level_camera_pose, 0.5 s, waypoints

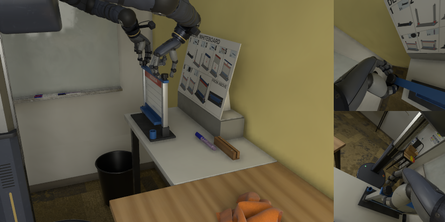R -8 304 1167, 0 100 0, -96 0 -27, 35, tips 16 22 125, 23 72 126, 6 72 125, -10 40 66, -21 39 60. L -104 303 1404, 0 100 0, -41 0 -91, 35, tips 15 -22 124, 24 -72 125, 7 -72 125, -10 -40 66, -22 -39 59. Camera 571, 0 36 93, 100 0 0
R498576542500600500404500473035t500500500i500500500m500500500r500500500l500500500 L474576601500600500459500409035t500500500i500500500m500500500r500500500l500500500

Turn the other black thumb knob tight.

R498576542500600500404500474023t500506499i500496499m500497499r500500499l500501499 L474576601500600500458500409023t500494499i500503499m500504499
